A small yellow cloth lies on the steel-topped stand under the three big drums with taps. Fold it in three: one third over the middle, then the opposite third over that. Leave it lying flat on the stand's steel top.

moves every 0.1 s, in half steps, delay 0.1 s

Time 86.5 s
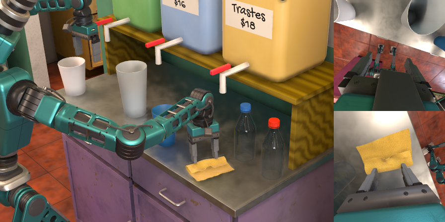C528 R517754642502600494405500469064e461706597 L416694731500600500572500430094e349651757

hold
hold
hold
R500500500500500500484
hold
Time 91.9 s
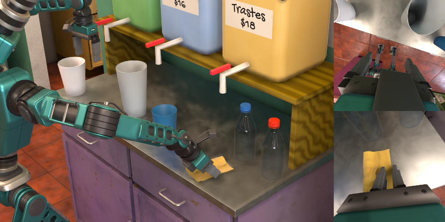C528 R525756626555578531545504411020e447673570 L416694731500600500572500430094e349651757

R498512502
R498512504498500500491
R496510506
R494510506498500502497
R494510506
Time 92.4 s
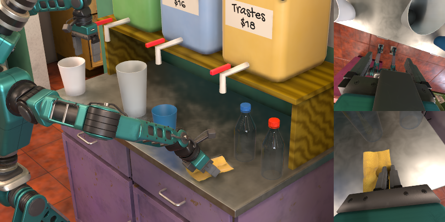C528 R525756626556577530545502411007e447674570 L416694731500600500572500430094e349652757

R494510506498500502495
R494512506
R494512504
hold
hold
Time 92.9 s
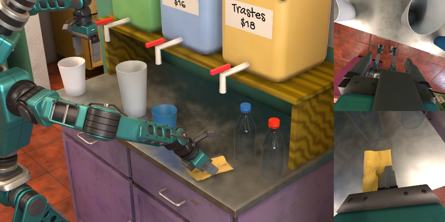C528 R525756627556577529545501411000e447674570 L416694731500600500572500430094e349652757

hold
R496504502502502502510
R498498500502504504500
R500492498502504504500
R502486498504504502516
hold
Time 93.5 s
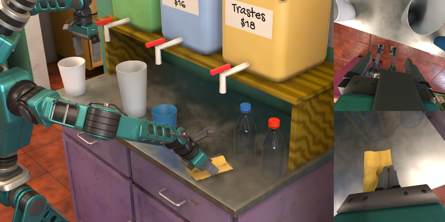C528 R524755627556578529543504410014e447673569 L416694731500600500572500430094e349652757

R500496500500502500504
R500502500
R500506500
R500512500
R500514500
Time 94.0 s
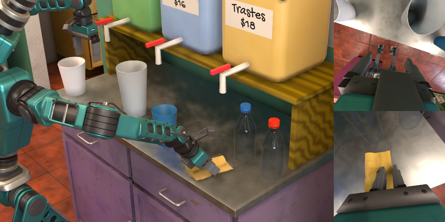C528 R525754627556578529541504409021e447673569 L416694731500600500572500430094e349651757

R500512500
R500510502500500500495
hold
R498510504500500500490
R498510504498500500500
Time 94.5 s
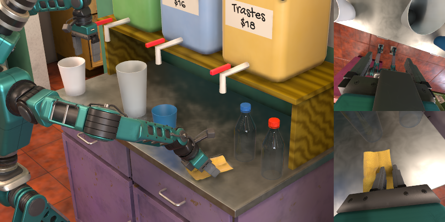C528 R525756627556577529541504409018e447675570 L416693731500600500572500430094e349651757

R498510502
hold
hold
R498510502498500502497
R496510506498500502495
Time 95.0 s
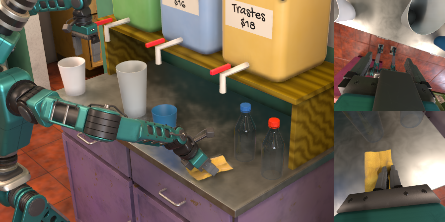C528 R524756628557577529541504409007e447675570 L416694731500600500572500430094e349652757

hold
R496510504
hold
hold
hold
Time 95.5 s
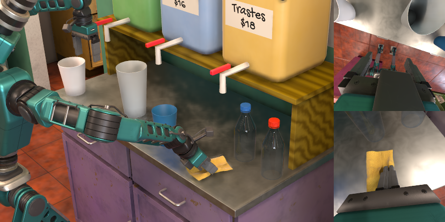C528 R524756629557577528541503409003e447676570 L416694731500600500572500430094e349652757

R498502504498498500500
R496494506494498500500
R496480508490500498500
R496470514486500494495
R492472522480500492500
R487478530478500490500
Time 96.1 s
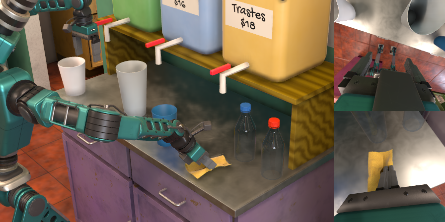C528 R523752631559578523542495409003e447675570 L416694731500600500572500430094e349652757

R487484532476500489500
R487490532474500489500
R485500534472500487500
R485508534472500487500
R487514530476500489500
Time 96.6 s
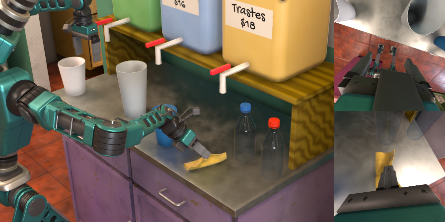C528 R519749641567574503540467415002e452695575 L416694731500600500572500430094e349651757

R489516524482500492500e511552532
R492516518488500494500
R496510512492500496500
R498506504
hold
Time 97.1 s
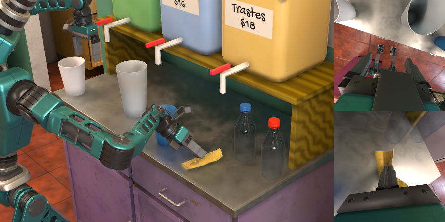C528 R517752646572569493537453420002e454705581 L416694731500600500572500430094e349651757

hold
hold
R498492502500496500500
R498482502500492500500
R496478506500492500500
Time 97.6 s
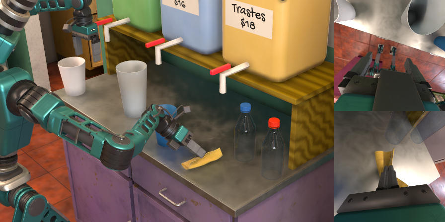C528 R516751646572569495539453421002e453704580 L416694731500600500572500430094e349651757

R494482510500492500500
R494490514
R492500518
R492506516
R494508512
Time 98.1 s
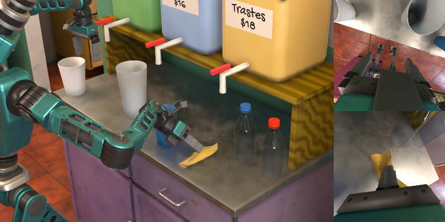C528 R514749650572569498542453422002e454703580 L416694731500600500572500430094e349651757

R496504506
R498502502
hold
hold
R502492498504502502500
R506482496510504504500
